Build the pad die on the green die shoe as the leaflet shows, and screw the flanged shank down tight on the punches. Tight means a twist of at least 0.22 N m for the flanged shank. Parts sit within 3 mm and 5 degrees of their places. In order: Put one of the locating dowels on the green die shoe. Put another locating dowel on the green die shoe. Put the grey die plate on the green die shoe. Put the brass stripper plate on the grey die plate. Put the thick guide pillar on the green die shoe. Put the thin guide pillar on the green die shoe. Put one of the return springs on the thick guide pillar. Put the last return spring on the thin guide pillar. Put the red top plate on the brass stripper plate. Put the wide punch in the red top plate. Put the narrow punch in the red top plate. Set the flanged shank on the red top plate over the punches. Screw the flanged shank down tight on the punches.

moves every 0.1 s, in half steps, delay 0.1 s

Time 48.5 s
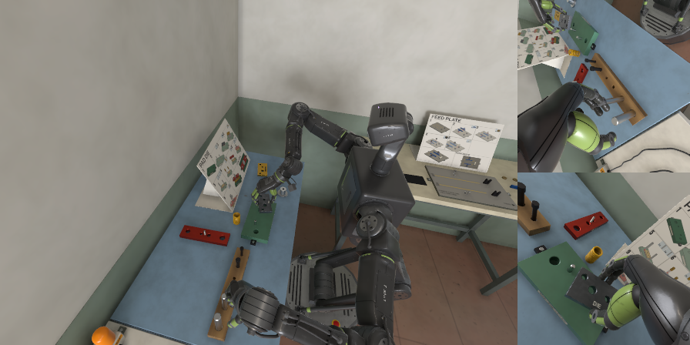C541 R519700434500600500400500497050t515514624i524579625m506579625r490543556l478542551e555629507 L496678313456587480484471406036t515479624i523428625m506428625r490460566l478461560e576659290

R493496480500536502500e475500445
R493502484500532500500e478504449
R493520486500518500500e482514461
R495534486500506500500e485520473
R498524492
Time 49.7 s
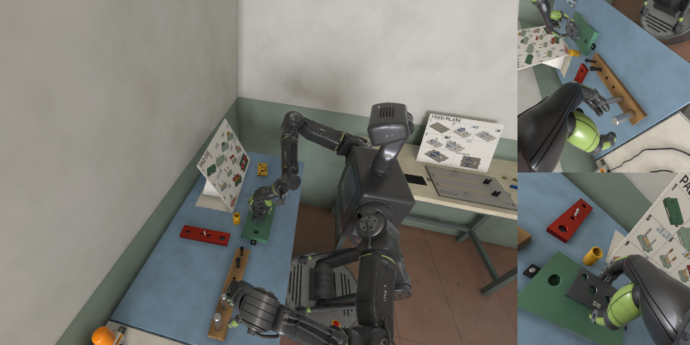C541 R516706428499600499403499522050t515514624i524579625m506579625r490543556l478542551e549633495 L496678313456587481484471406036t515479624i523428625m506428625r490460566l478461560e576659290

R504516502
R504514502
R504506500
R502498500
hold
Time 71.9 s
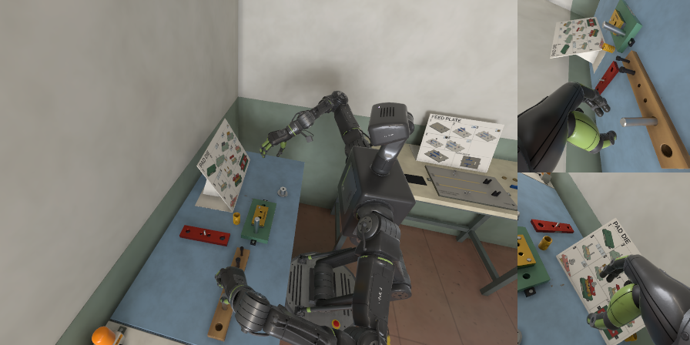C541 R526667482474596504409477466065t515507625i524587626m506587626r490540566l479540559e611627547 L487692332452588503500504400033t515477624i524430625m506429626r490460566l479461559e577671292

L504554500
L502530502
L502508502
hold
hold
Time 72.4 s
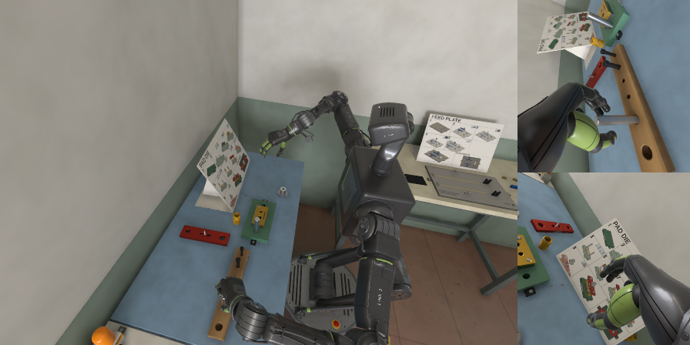C541 R526667482474596504409477466065t515507625i524587626m506587626r490540566l479540559e611627547 L487702332452587503501504400033t515477624i524430625m506429626r490460566l479461559e579673293

hold
hold
L502496502
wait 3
Lt500495500i500505500m500506500
hold
Lt500495500i500505500m500506500
Lt500495500i500505500m500506499
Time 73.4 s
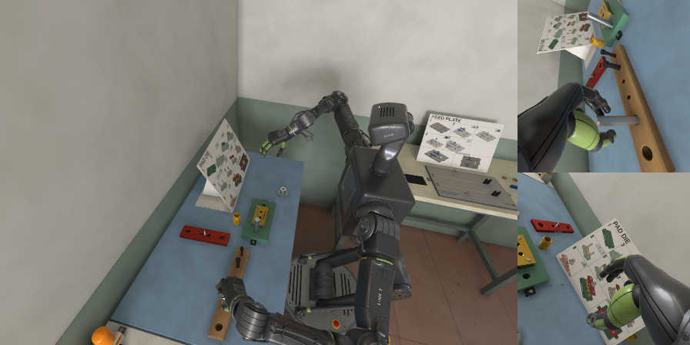C541 R526667482474596504409477466065t515507625i524587626m506587626r490540566l479540559e611627547 L487701332452587503501504400024t515473624i524434625m506434626r490460566l479461559e579673293

Lt500495500i500505500m500506500
Li500505500m500506500
Lt500495500i500505500m500505500
Lt499500500i500505500m500501500
Lt500496499i500501500m500502499
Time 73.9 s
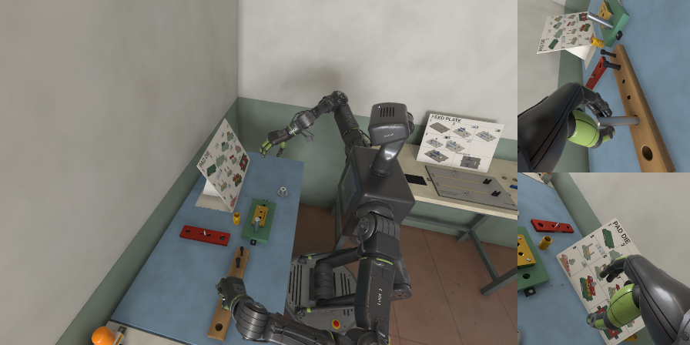C541 R526667482474596504409477466065t515507625i524587626m506587626r490540566l479540559e611627547 L487701332452587503501504400013t515469625i524440626m506441626r490460566l479461559e579673293

L500498502t501489496i499504498m500505497r500500498l500500499
Lt502483494i498506497m499508496r500500497l500500497
Lt501487496i499505498m499507497
L504492500t501489497i499506498r500500497
L504482502r500500497l501499498
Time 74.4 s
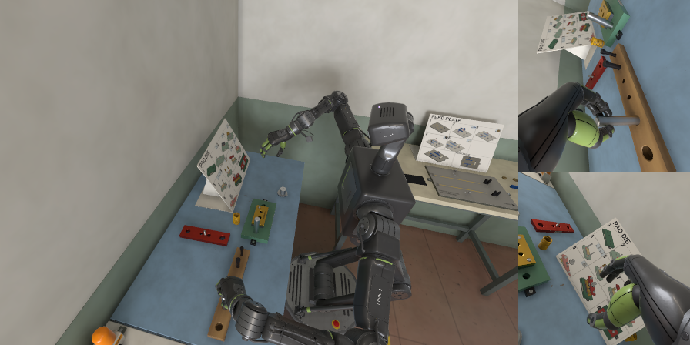C541 R526667482474596504409477466065t515507625i524587626m506587626r490540566l479540559e611627547 L487701332452588503501504400011t516466624i524440625m506442625r490460563l479460557e578673293

L502472502t500489497l501499498
L502466502t500488496r500500497l500499498
L506456504t500487496i498507498m500507497l500500498
L512448511t500485495i498508497r499500497l500500498
L525450529t500485495i498509497m500508496l500500498
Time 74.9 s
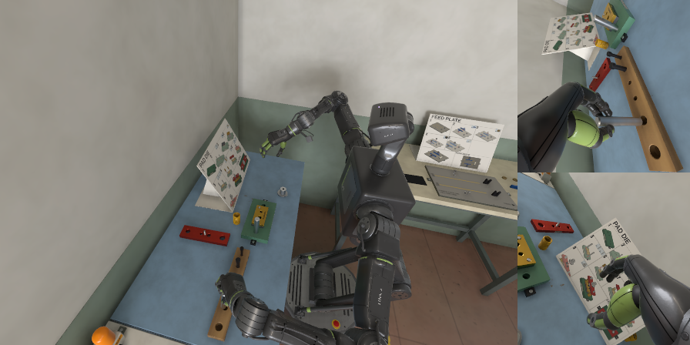C541 R526667482474596504409477466065t515507625i524587626m506587626r490540566l479540559e611627547 L487693333452588503501504400010t516467624i524440625m506442625r491460559l479459554e577670292

L543464558r500499498l500499498
L558474577i499508497
L566480583l500499499
L566482585r499499499
L564484585
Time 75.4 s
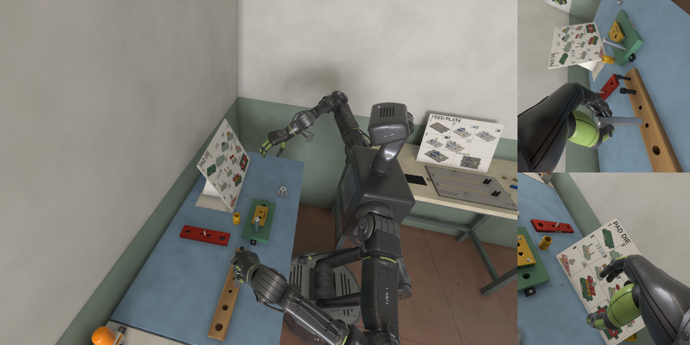C541 R526667482474596504409477466065t515507625i524587626m506587626r490540566l479540559e611627547 L501686350452587502501503400010t516467624i524441625m506442625r491459557l478458551e583664289

L560484585500500498500
L556484587r500498499
L552484589502500498500
L548486594
L541488598
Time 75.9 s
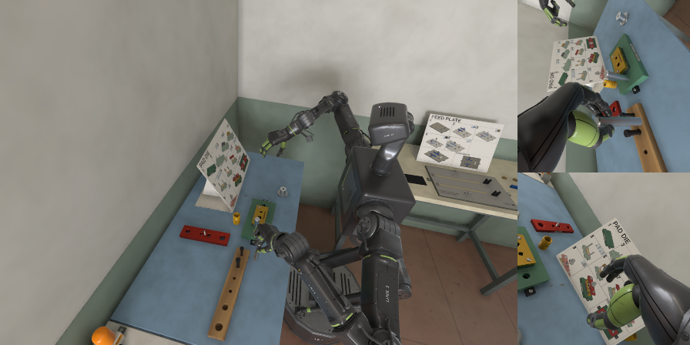C541 R526667482474596504409477466065t515507625i524587626m506587626r490540566l479540559e611627547 L517683374453588502502503400010t516467624i524441625m506443625r490457556l478458551e574667292

L533488602
L527490605
L519490607502500498500
L513492607
L507494604500500498500e416518616
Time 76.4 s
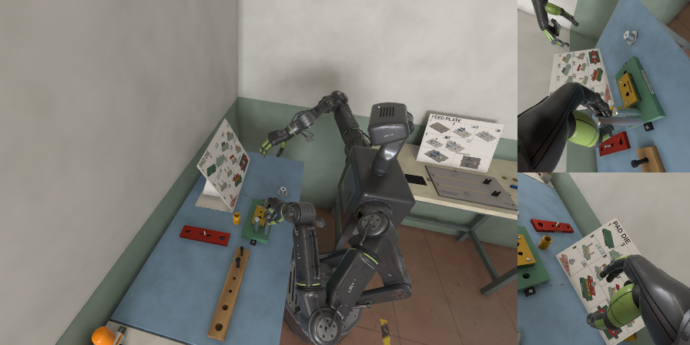C541 R526667482474596504409477466065t515507625i524587626m506587626r490540566l479540559e611627547 L524681402454589503502504400010t516467624i524441625m506442625r490457556l478458551e546679318

L501494604e430510619
L497494606
L495496604
L495500602502502500500
L496514592502502498500
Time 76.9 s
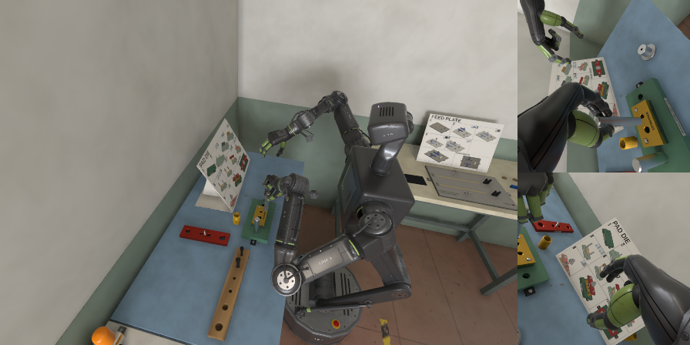C541 R526667482474596504409477466065t515507625i524587626m506587626r490540566l479540559e611627547 L523680432455589502502503400010t516467624i524441625m506443625r490457556l478458551e532679348

L497538572t499485495
L496554548
L499556520
L500544502
L500520496
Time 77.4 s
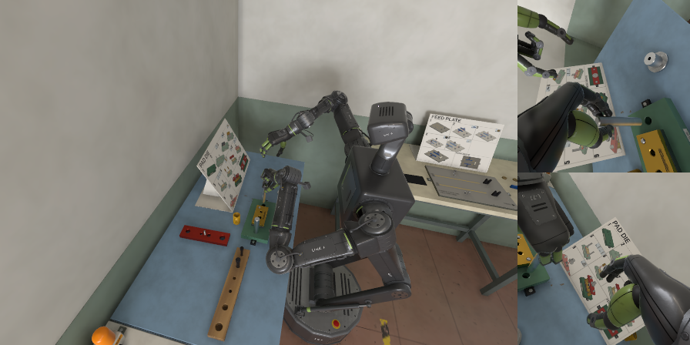C541 R526667482474596504409477466065t515507625i524587626m506587626r490540566l479540559e611626547 L522692447456590503501504400010t515467624i524441625m506442625r490457556l478458551e534686356

hold
L502498498
hold
hold
hold
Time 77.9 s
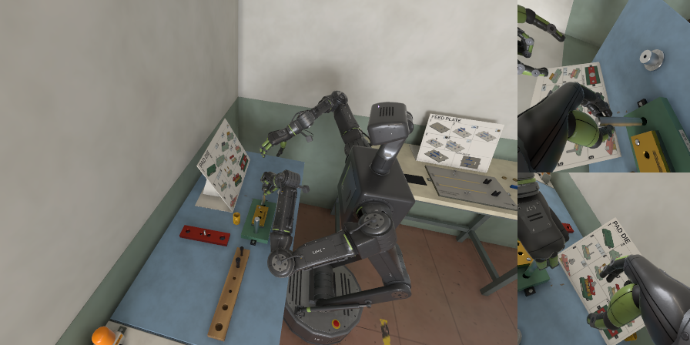C541 R526667482474596504409477466065t515507625i524587626m506587626r490540566l479540559e611627547 L522694447456590503501504400010t515467624i524441625m506442625r490457556l478458551e534686355

L502496494
L500496494
hold
L502498496
hold
hold
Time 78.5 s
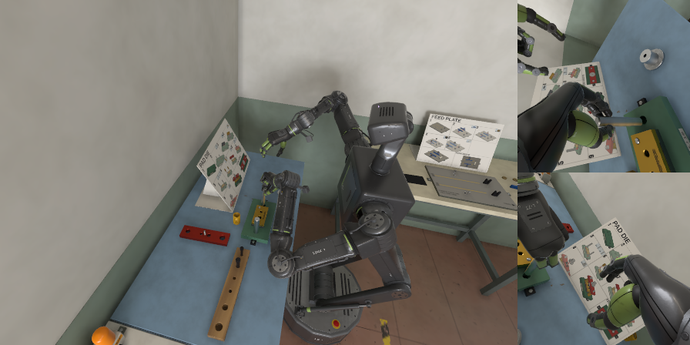C541 R526667482474596504409477466065t515507625i524587626m506587626r490540566l479540559e611627547 L522694446456590504501504400010t515467624i524441625m506442625r490457556l478458551e534687355

L502500500498498496500
L502504502496498490500
L502504502498500492500
L500502500
L502506498
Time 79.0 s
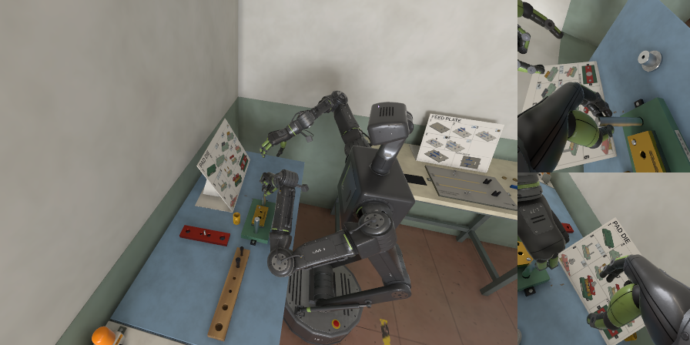C541 R526667482474596504409477466065t515507625i524587626m506587626r490540566l479540559e611627547 L522695447460592502502503400010t515467624i524441625m506442625r490457556l478458551e534687356

L502512496
L502508496
L502502498
hold
hold
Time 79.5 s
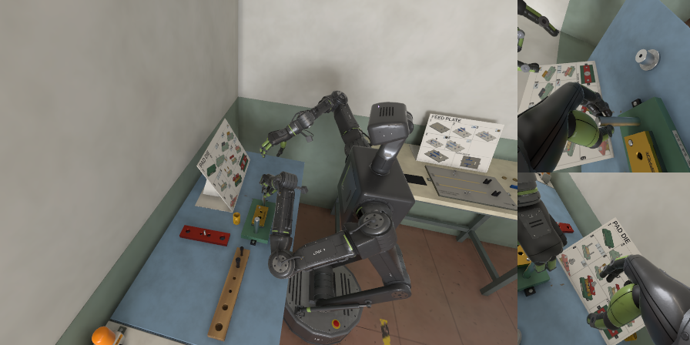C541 R526667482474596504409477466065t515507625i524587626m506587626r490540566l479540559e611627547 L522698446460592502502503400010t515467624i524441625m506443625r490457556l478458551e535688355

L502510498
L502522498
L502518496
hold
hold
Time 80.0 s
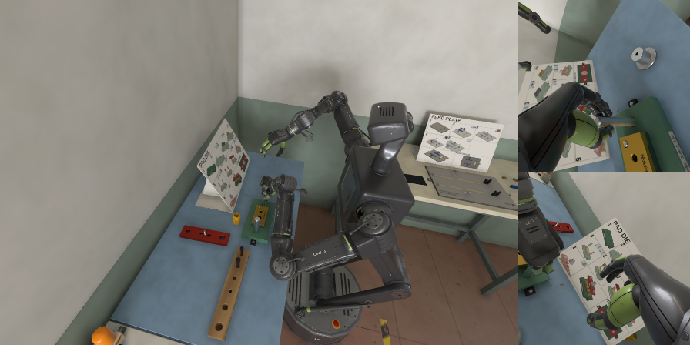C541 R526667482474596504409477466065t515507625i524587626m506587626r490540566l479540559e611627547 L522701447460592502502503400010t515467624i524441625m506443625r490457556l478458551e536690354

Rt500504500i500495500m500495500 Lt500488496i499506498m500505498
Rt500509500i500491500 L500496498t500496499i500502499m500502499
Rt500504500i500496500m500495500 Lt500501500i500499500m500499500
R500498496500502500500t500503500i500495500m500495500 L502492498t500503500i500497500m500497500
R493506484496506504500t500503500 L502470498500498500500t500505500i500495500m500495500
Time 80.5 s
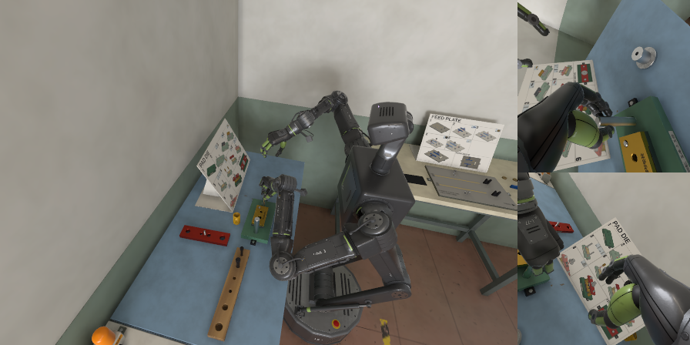C541 R526667482474596504409477466053t515512625i524580626m506581626r490540566l479540559e610626547 L522701447460592502502503400014t515469624i524439625m506441625r490457556l478458551e536690354

R485516471492512506500t500506499i499495499m500497499 L502444496500496498500t500517500i501483500m500480500r500502504l501502502
R478526457490518510500t500503500i500499500m500499500 L501418486502494498500t500527500i500475501m500471500l500501503
R471532447487524513500 L497408474504492498500t500522500i499477500m500477500r500502507l501502506
R467534440483526513500 L492432452512486497500m500487500r500500504l500501504
R467534438483526515500e404500457 L489466431520480497500m500496500r500500503
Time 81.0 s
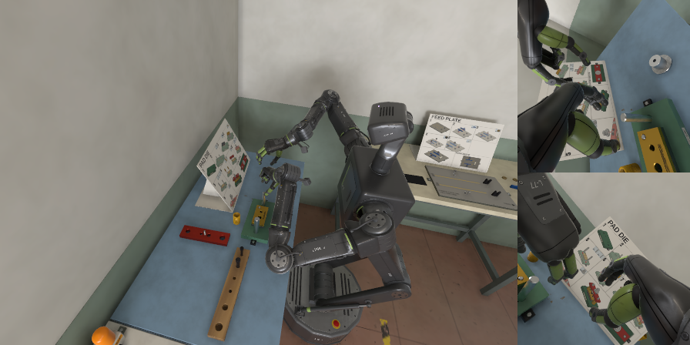C541 R518675471465594499407466486047t515516625i524577626m506578626r490540566l479540559e594624542 L521682441461592503509507401067t515494624i524412625m506412626r490459562l479460556e531681354

R467536436483526515500e398512449 L484494409526476497500r500500502l500500502
R467536436483526513500e399522443 L483510395528474499500r500500502
R467536440482524509500e409528442 L481518389526474499500r500500502
R469536444480522503500e423532444 L481520391524476497500r500500502l501500501
R468536450478518493500e438530447 L481522395516472495500
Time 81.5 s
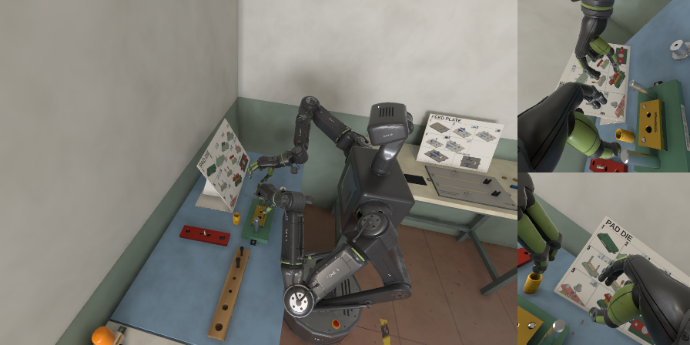C541 R508685454456589492411457514047t515516625i524578626m506578626r490540566l479540559e568630526 L516684414461591517532531410070t515496624i523411625m506411626r490459565l478461558e550690323

R468536452477516485500e452528456 L483524397508468490500r500501501l500500501
R468536456475514483500e462528462 L483526401503468488500
R470536457475514483500e466528462 L481528403497468486500
R470536457475514483500 L481528403497466484500
R468538454475514483500 L482526407497468486500
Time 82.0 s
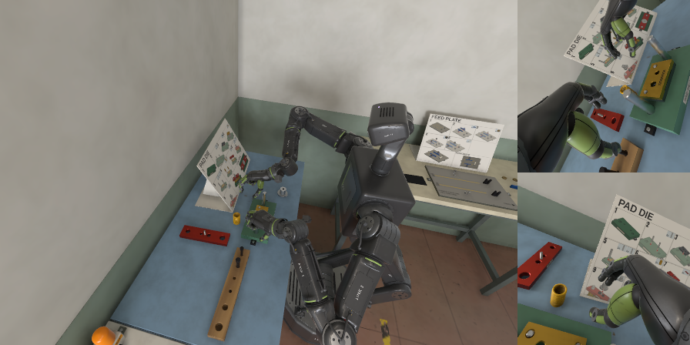C541 R499696440468592476409478535047t515516625i524578626m506578626r490540566l479540559e557638515 L510692386468594509561528426070t515496624i523411625m506411626r490460566l478461559e570684301

R470538457475512483500 L486522423497474488500
R472534459477512485500 L489516443496480492500
R477526469481510487500 L495508472498488496500
R485520477486508489500e487512475
R492508490e493504486
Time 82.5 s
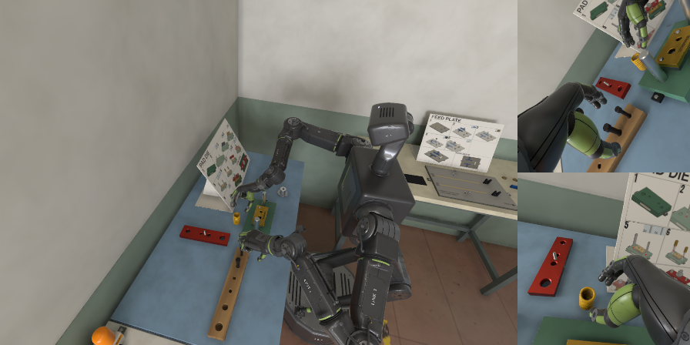C541 R492705429478590461411499546047t515516625i524578626m506578626r490540566l479540559e552647507 L507697373474596503574522436070t515496624i523411625m506411626r490460566l478461559e577678295

R500500498498502500500e498504498
Re500502500 Le500500500
hold
hold
L502496500
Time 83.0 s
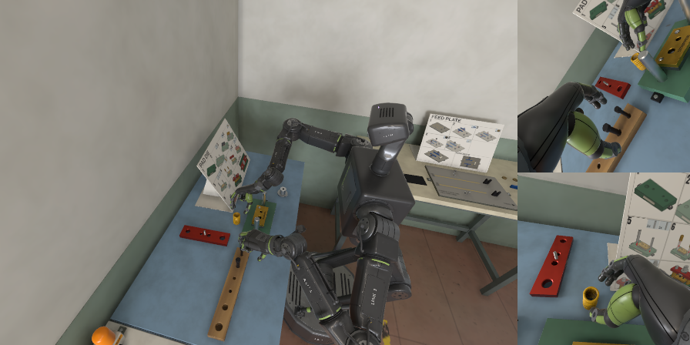C541 R492705429478589461412499547047t515516625i524578626m506578626r490540566l479540559e551647506 L508696373474596503573522436070t515496624i523411625m506411626r490460566l478461559e577678295

hold
R498506498t500504499i500497499m500498499
R492520492t500508499i499495499m500496499r500501498l500500498
R491532488500498500500t500501500i500499500m500499500r500500501l500499500
R493534486r500500501
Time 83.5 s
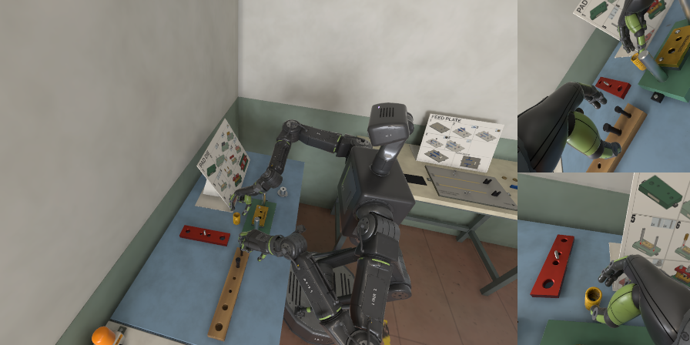C541 R490710427479589461412499547039t515521624i523574625m506575625r490540565l479539558e550650504 L508697373474596503573522436070t515496624i523411625m506411626r490460566l478461559e577678295

R496526490
R500512496t500498500
hold
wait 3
Rt500505500i500495500m500495500
hold
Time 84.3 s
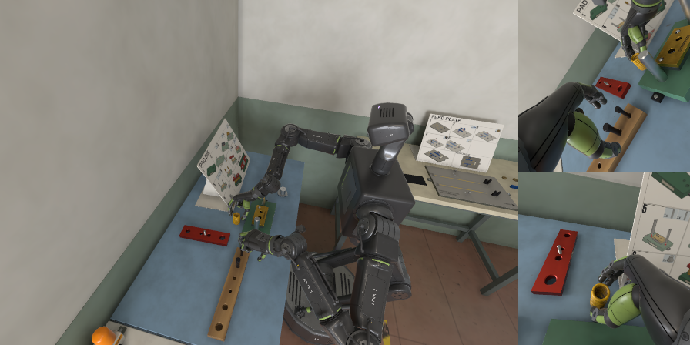C541 R490713425479589461411499546044t515517624i524576626m506577625r490540566l479539559e550653502 L508696373474596503573522436070t515496624i523411625m506411626r490460566l478461559e577678295

Rt500505500i500494500m500495500
Rt500504500i500494500m500495500
Rt500504500i500494500m500495500
Rt500504500i500494500m500495500
Rt500499500i500500499m500495500
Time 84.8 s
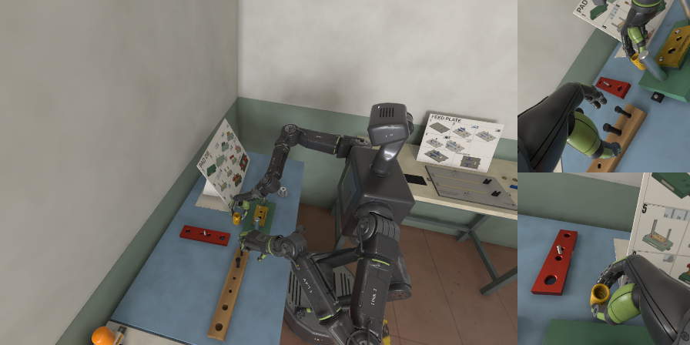C541 R490713425479589461411499546029t515524625i524567626m506568626r490540566l479539559e550653502 L508697373474596503573522436070t515496624i523411625m506411626r490460566l478461559e577678295

Rt500503499i499497499m500499499
Rt501509498i499495499m500497499r500500498l500501499
Rt501515497i499493499m500496498r500500497l501500497
R502486500t501512498i499494499
R504464500r500500497l501500497e498476498
R506440498r500500497e500462500
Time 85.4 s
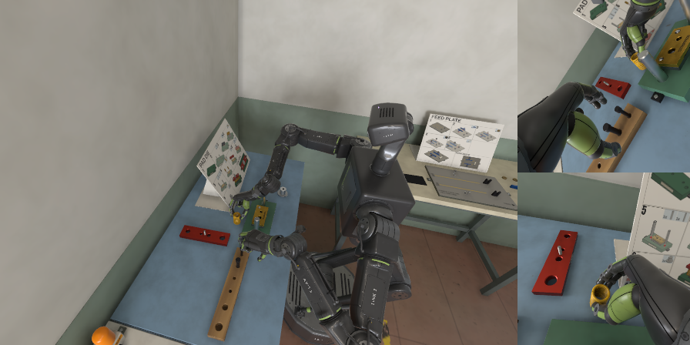C541 R490710425479589461411499546027t515525624i524566626m506567625r490540563l479539556e550650502 L507697373474596503573522436070t515496624i523411625m506411626r490460566l478461559e577678295

R512420495t501511497i499493498m500495498l500500498e502450500
R527414485t501513497i499492498m500494498r500500497l500500498
R543418472t501514497l500500498
R552422462i499492498r500500497l500501498
R558432461m500494498r500501498l500501498e495460472
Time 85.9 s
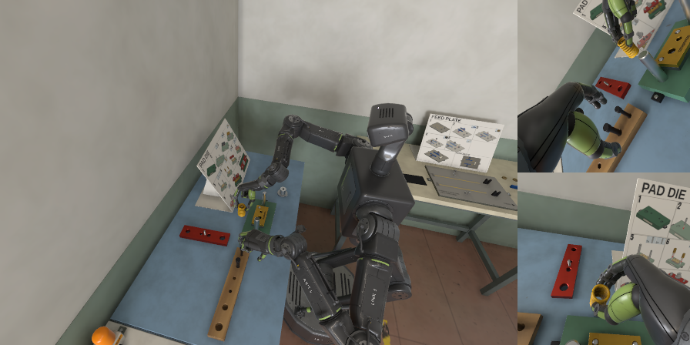C541 R498689419478589461411499546026t515525624i524566626m506567625r491540559l479539553e550638501 L508696373474596503573522436070t515496624i523411625m506411626r490460566l478461559e577678295

R562440459t502515496e496458468
R562446457e496460464
R552470466500502500500r499501499l500501499
R533506482
R514522493
